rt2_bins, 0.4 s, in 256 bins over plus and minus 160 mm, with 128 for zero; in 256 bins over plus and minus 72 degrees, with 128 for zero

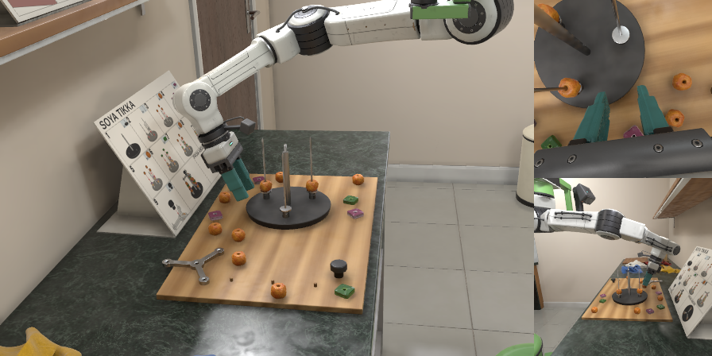R 812 118 904, -40 1 -92, 4 100 0, 39. Base. Camera 475 1346 1494, 20 -89 -41, -98 -20 -6

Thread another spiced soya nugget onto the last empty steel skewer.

0 128 190 125 128 128 132 149 128 128 128
